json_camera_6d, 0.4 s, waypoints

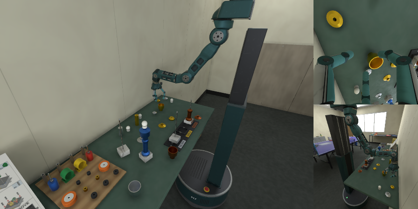R 18 -57 1392, 20 94 28, 44 17 -88, 70, tips 0 -43 152, 37 22 152, -37 22 152. Base. Camera 697, 1 -88 -47
{"arm": {"position": [0.018, -0.057, 1.392], "rotation": [0.878, -0.296, 0.377, 0.438, 0.174, -0.882], "gripper": 0.070, "thumb": [0.000, -0.043, 0.152], "index": [0.037, 0.022, 0.152], "middle": [-0.037, 0.022, 0.152]}, "base": [0.000, 0.000, 0.000]}

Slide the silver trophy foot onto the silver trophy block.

{"arm": {"position": [0.096, -0.110, 1.531], "rotation": [0.958, -0.154, 0.243, 0.285, 0.404, -0.869], "gripper": 0.070, "thumb": [0.000, -0.043, 0.152], "index": [0.038, 0.022, 0.152], "middle": [-0.038, 0.022, 0.152]}, "base": [0.000, 0.000, 0.000]}
